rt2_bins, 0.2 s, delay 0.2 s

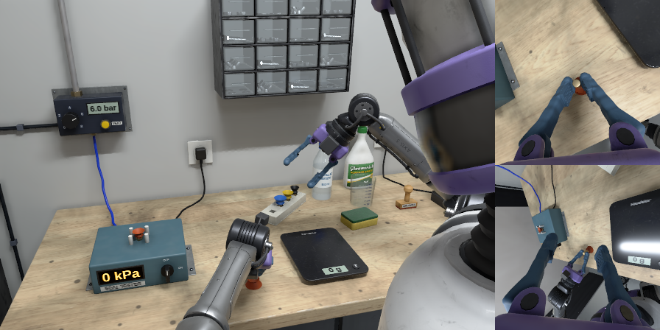R 455 -479 239, 60 24 -76, -75 -15 -64, 65. L 487 -300 49, 30 -56 -77, -88 -47 0, 11. Camera 74 360 608, 50 -78 -36, -84 -54 -2

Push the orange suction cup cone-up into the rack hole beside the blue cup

0 128 132 131 132 124 128 90 128 128 145 125 132 128 238
